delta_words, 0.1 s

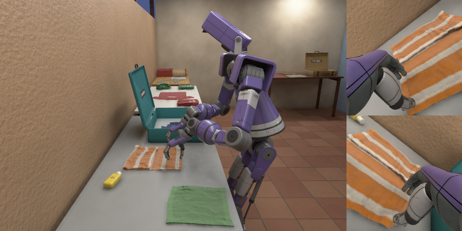R -1 615 1505, -5 100 0, -100 -5 2, 55, tips 14 12 125, 21 82 125, 4 81 125, -13 82 122. L -6 616 1288, -6 100 0, 100 6 -2, 54, tips 14 -12 124, 21 -81 125, 4 -82 125, -13 -82 122. Base. Camera 683, -1 28 96, 100 2 0

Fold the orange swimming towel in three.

R down 4 near 2 open 1t500500500i500500500m500500500r500500500 L left 1 down 4 close 1t500500500i500500500m500500500r500500500 B500500500
